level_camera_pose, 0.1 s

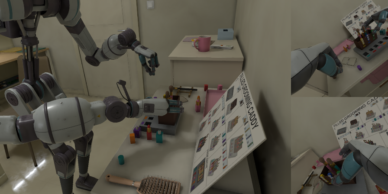R 63 411 763, 43 42 80, 89 -7 -45, 96, tips 21 0 153, 30 116 154, 6 117 154. L 12 374 1095, 20 97 -11, -86 23 47, 0, tips 21 -48 153, 25 -65 155, 9 -54 86. Base. Camera 528, -3 44 90, 100 7 0
R516603441543542580589493455096t500500500i500500500m500500500 L503594524520597489414523547000t500500500i500500500m500500500 B500500500

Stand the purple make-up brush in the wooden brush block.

R516606441543542580589494455096 L503594524520597489414523546000t500497499i500503499
